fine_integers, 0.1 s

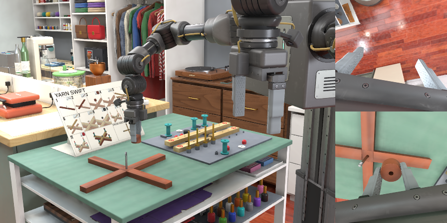R 420 -470 125, 0 0 -100, -58 -81 0, 38. L 401 410 421, 0 0 -100, 0 100 0, 110. Base. Camera 744 1009 600, -29 -93 -24, -95 30 -1
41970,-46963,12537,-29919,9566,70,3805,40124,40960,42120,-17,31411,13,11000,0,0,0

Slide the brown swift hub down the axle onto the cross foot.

43841,-43139,12648,-30150,8847,55,2807,40115,40966,42111,-20,31406,-1,11000,14,-2,1
